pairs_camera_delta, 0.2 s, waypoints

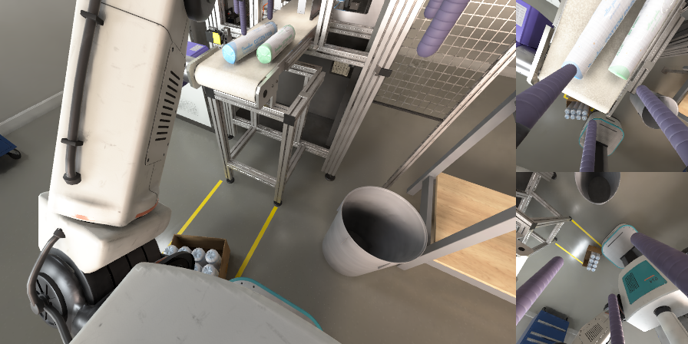R 214 -146 208, 0 60 80, 88 39 -29, 116. L -23 -458 612, 1 39 92, 97 -21 8, 104. Head 29 53. Camera 1265, 0 -59 -80

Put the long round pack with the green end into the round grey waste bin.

R: position x=-1 y=+0 z=+0 | L: position x=+48 y=-20 z=+59 rotation rx=+4.7 ry=-4.0 rz=-11.9 | head pan=-0.4 tilt=+0.0
